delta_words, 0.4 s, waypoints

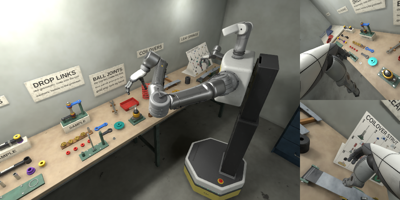R 547 846 1713, 1 100 0, -63 0 78, 57, tips 13 14 134, 26 87 135, 6 87 136, -11 43 71. L -116 618 956, 0 100 -1, 94 0 33, 104, tips 9 10 133, 25 -112 135, 6 -113 135, -11 -113 131. Base. Camera 987, -3 60 80, 100 5 0

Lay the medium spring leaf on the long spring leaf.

R left 138 up 7 near 58 cw 1 tipleft 1 close 1t500500500i500500500m500500500r500500500 L right 0 tipaway 0 B500500500
